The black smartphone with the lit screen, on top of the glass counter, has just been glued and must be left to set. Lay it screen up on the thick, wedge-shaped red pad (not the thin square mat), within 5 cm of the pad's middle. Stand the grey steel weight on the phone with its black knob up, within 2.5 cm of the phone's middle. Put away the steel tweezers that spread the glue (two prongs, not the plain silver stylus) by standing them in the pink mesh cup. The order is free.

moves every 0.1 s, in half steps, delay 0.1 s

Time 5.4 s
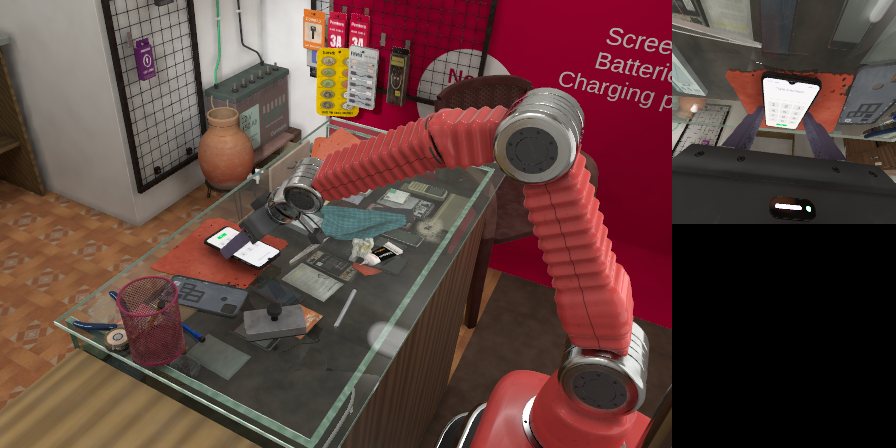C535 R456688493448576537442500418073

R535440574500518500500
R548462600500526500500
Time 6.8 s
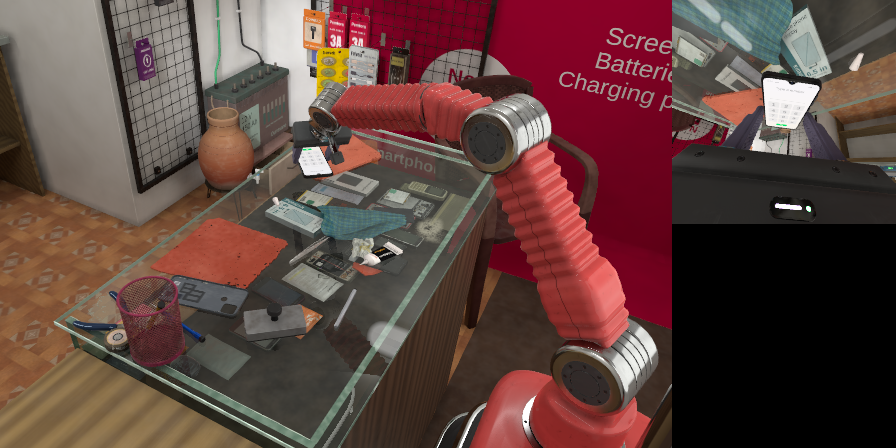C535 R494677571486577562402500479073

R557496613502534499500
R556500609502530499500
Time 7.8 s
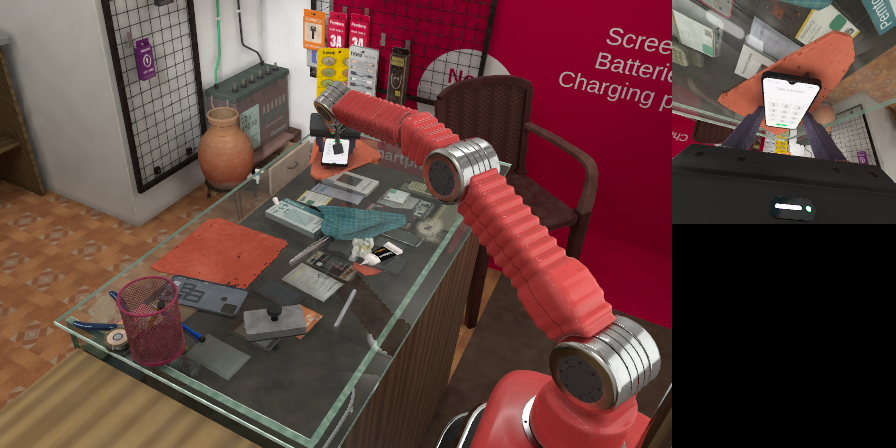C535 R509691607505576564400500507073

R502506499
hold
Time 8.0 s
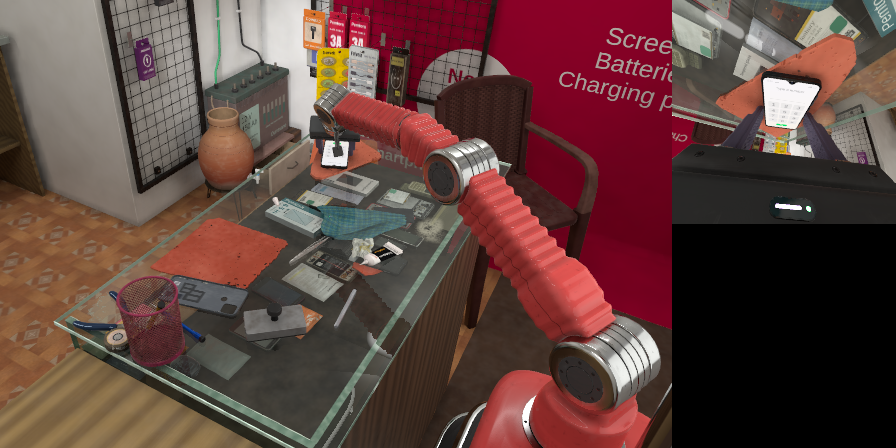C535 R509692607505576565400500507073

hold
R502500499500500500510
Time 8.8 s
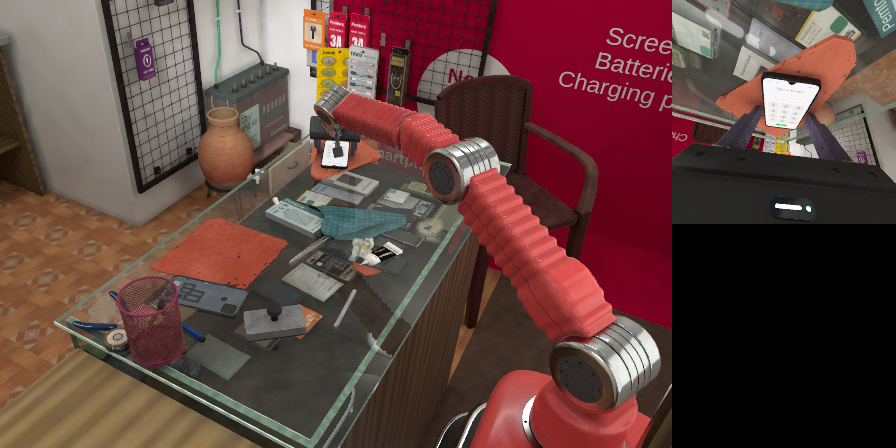C535 R509692607505576565400500507083

hold
hold
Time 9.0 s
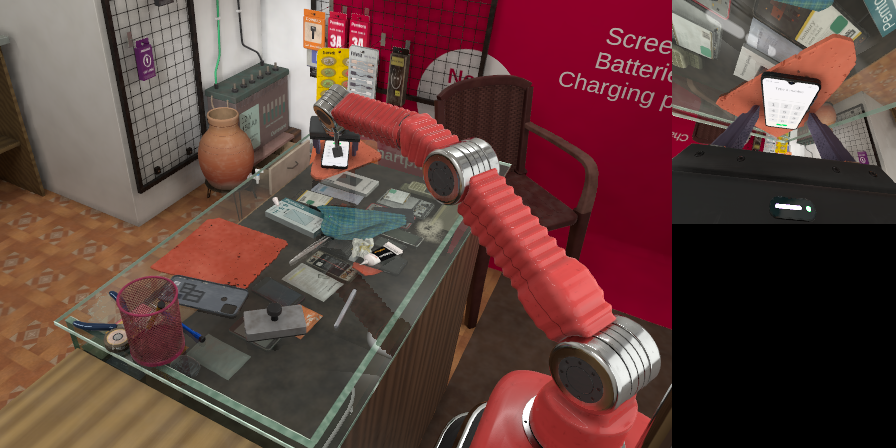C535 R510692607506576565400501508089

hold
R500488496
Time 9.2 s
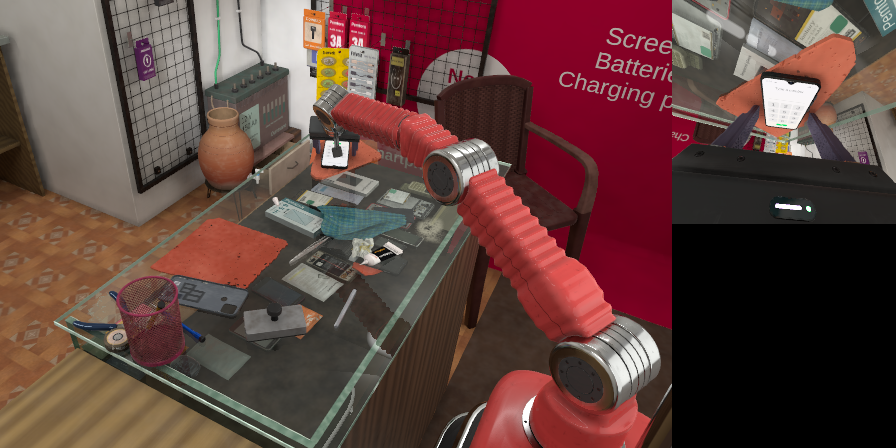C535 R509692607506576565400501508089

R499468487
R497448469499494496496
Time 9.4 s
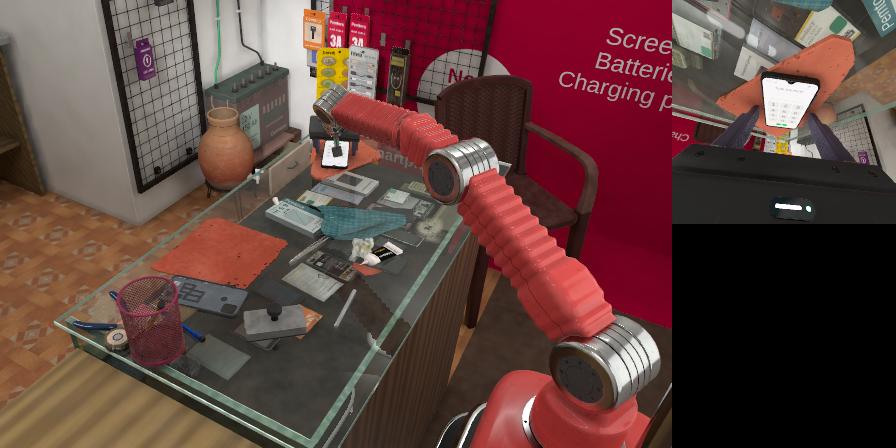C535 R509691606506576565400501508089

R491436445499486486500
R486442426497476471491
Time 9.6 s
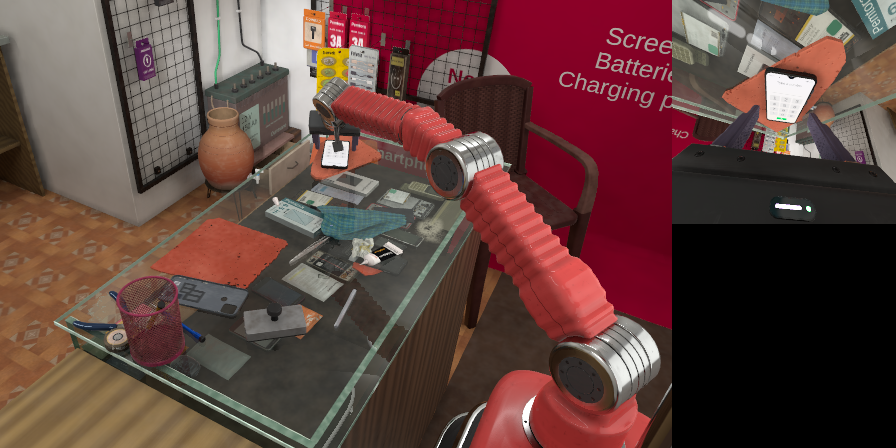C535 R509686602505576564400503505089

R484462414495466459500
R484484410493462454494
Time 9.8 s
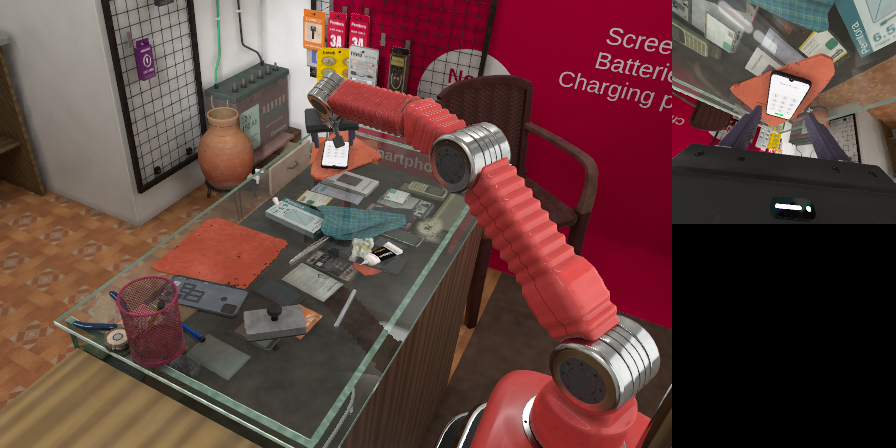C535 R507680594508576565401515495080

R483494408492460452500
R483498408491460450495
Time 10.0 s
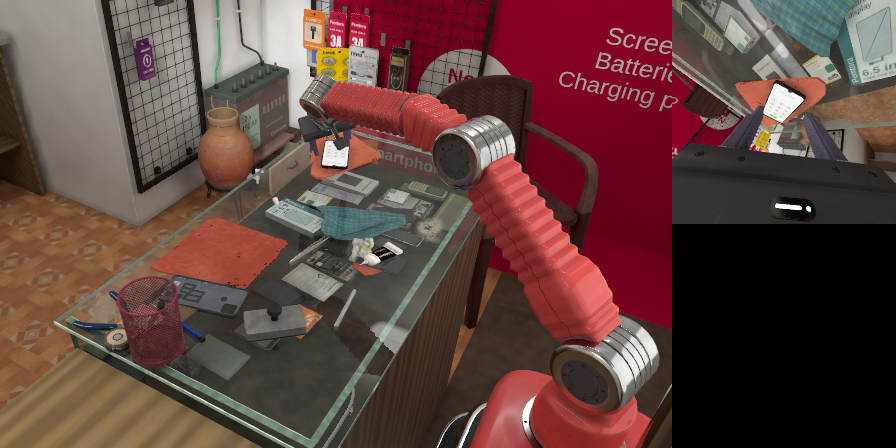C535 R505679584512576564407531480073

R484498410489460451500
R482498410487460451495
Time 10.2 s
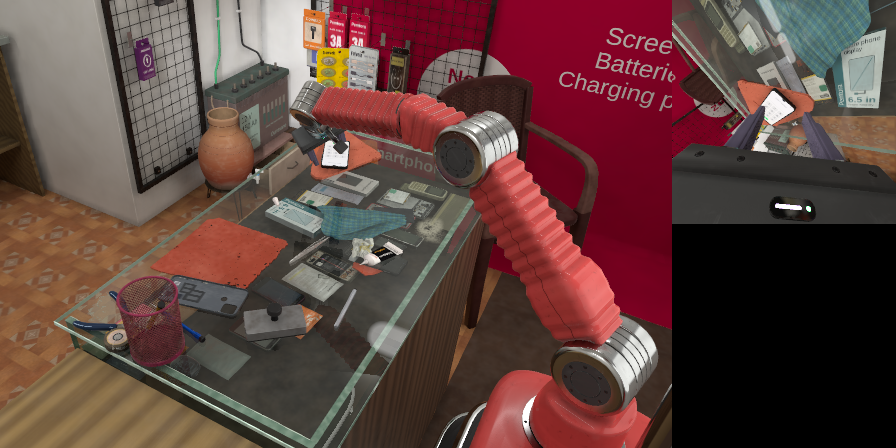C535 R503679575516575564419547465068

R481496409487460451500
R483498408487462451494
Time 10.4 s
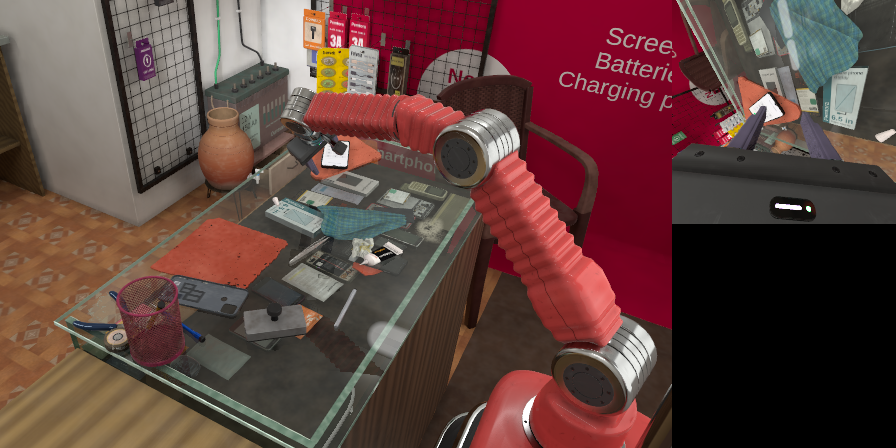C535 R501679566520575563434558452063

R483498408485462452500
R484498410483462451495
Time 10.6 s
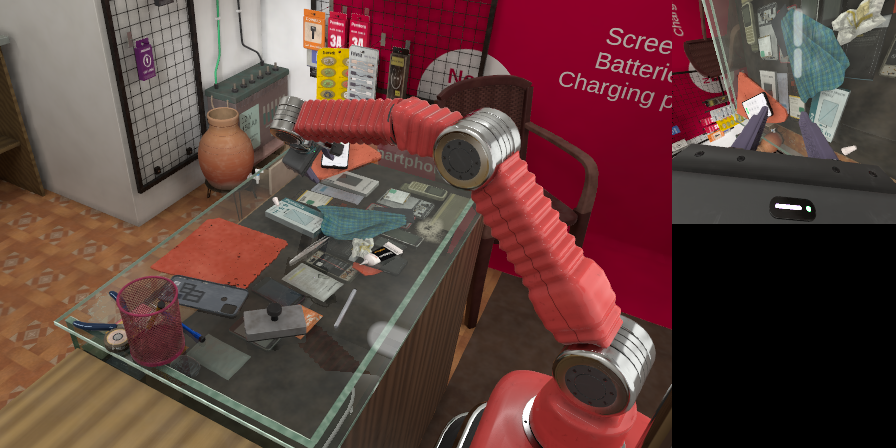C535 R500679556524574563453566441057

R484496410483462451500
R482498410481462452495
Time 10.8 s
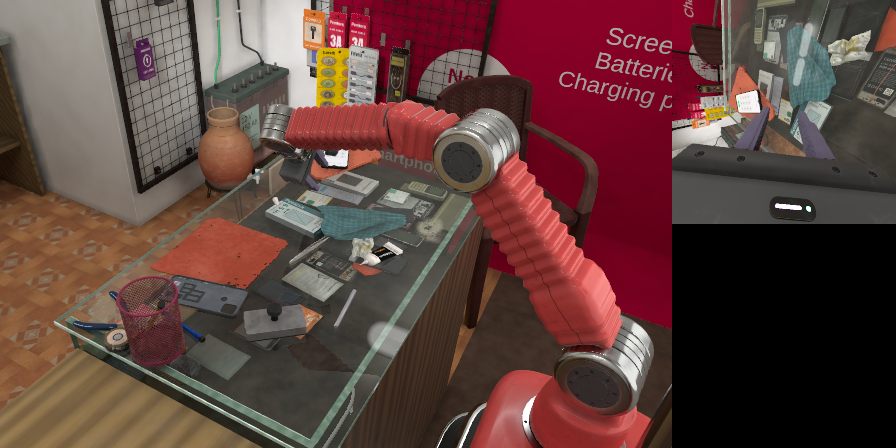C535 R498679546528573562474568432052

R482498410481462452500
R484498410479462452494
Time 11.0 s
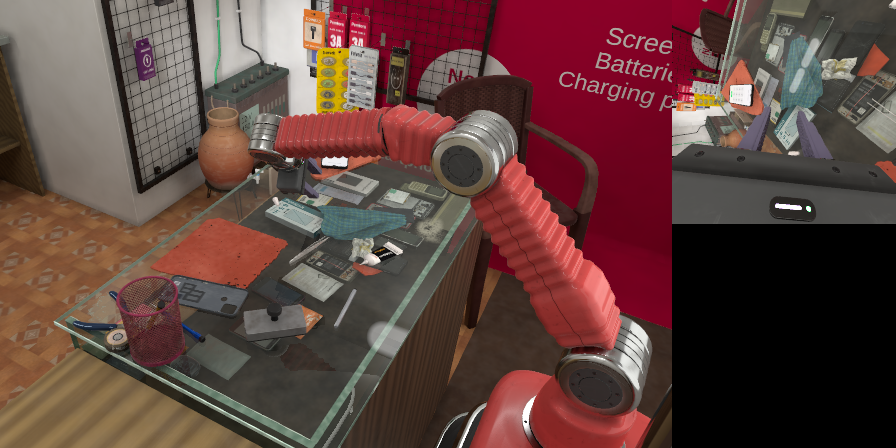C535 R496679537532572562497566425047

R483496408477464453500
R483496408477464453495
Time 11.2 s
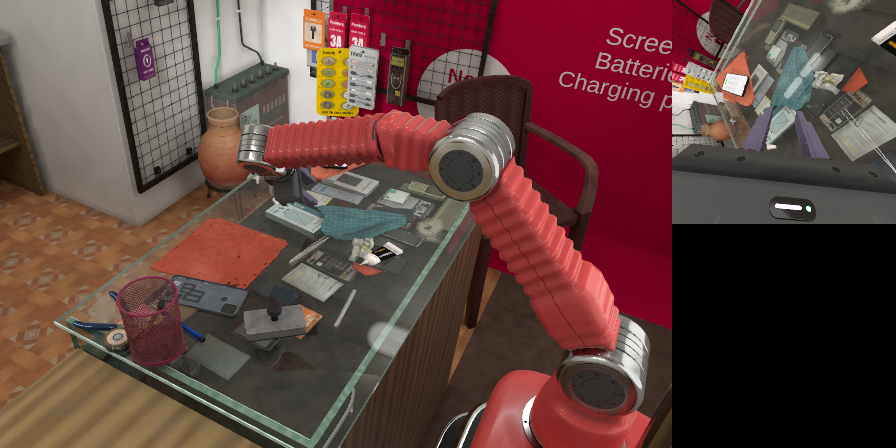C535 R494678527536571561519559421041

R482498410477464453500
R482498410475464454495
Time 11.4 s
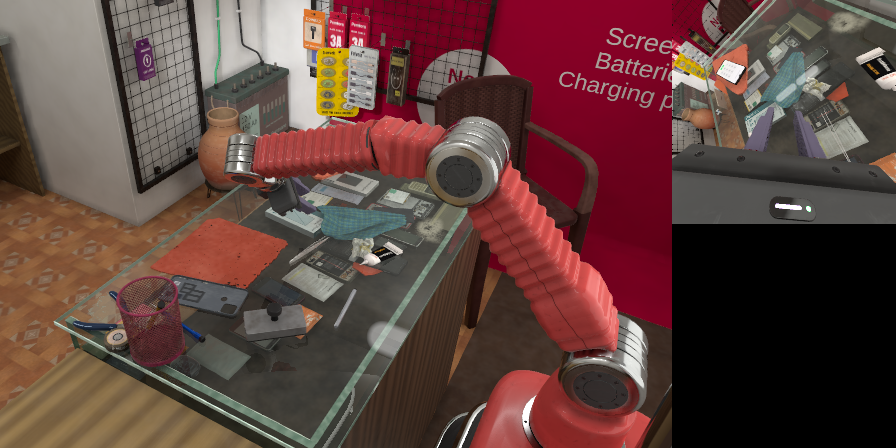C535 R492678518539569561539548421036

R482498410474464455500
R485502411474466456500
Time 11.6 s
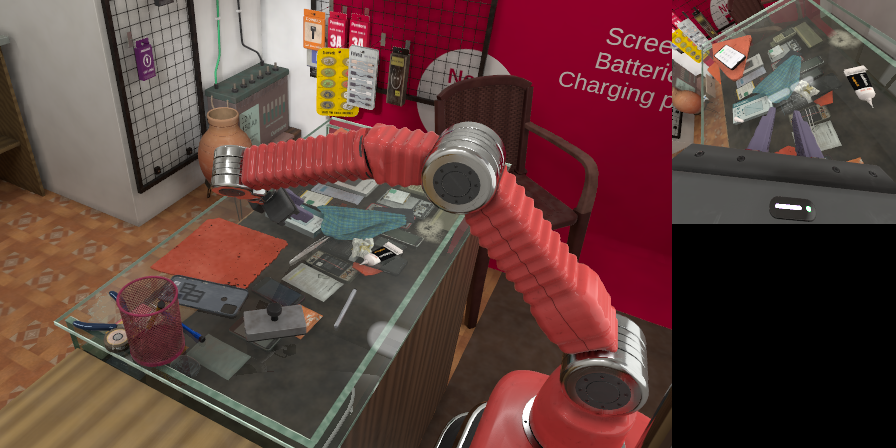C535 R490678508543568560556532424031

R484512414475470458500
R486528426481478467500
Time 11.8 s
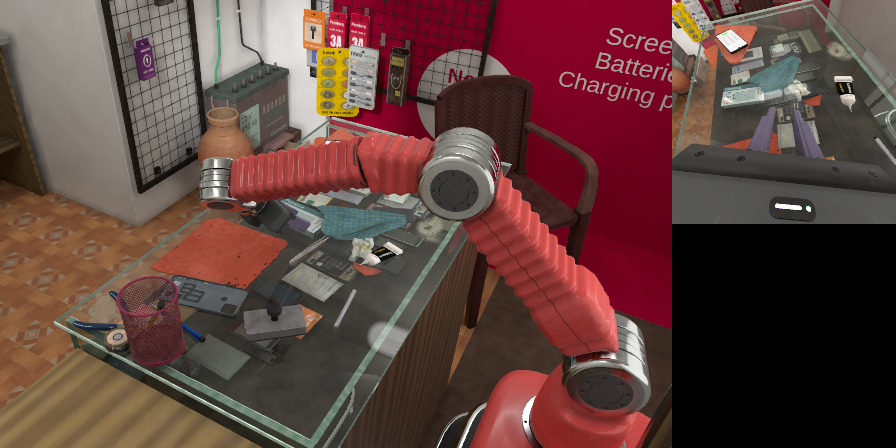C535 R488679499546566559569516429031

R489544444488486479500
R496548467494494490500
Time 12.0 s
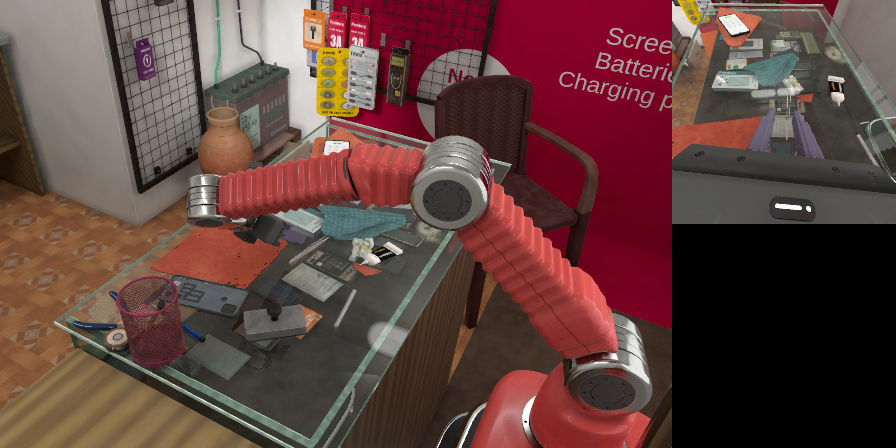C535 R487682492549565559575503434031

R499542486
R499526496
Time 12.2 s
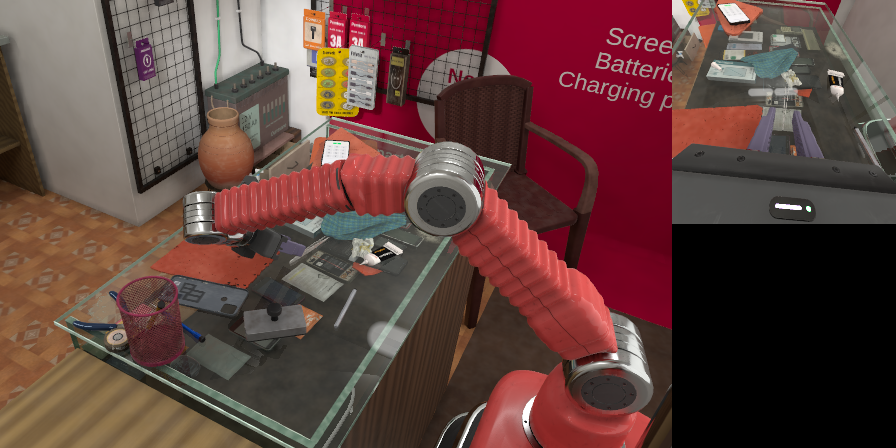C535 R486688489550564559576500435031

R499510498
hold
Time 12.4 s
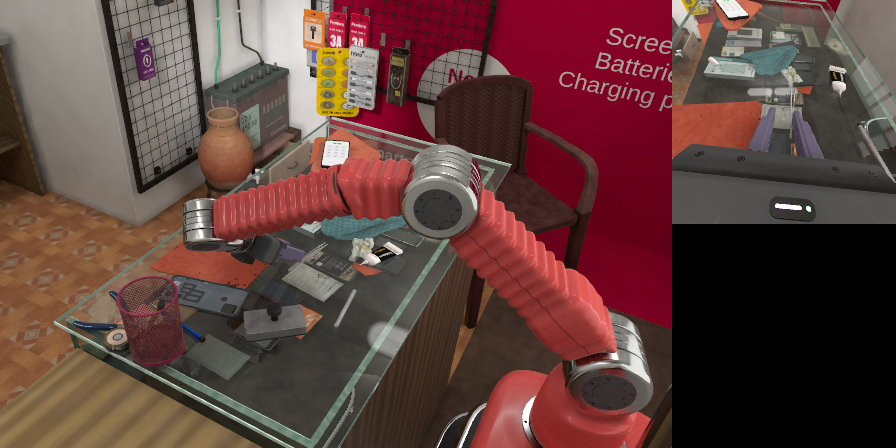C535 R486690489550564558576500435031

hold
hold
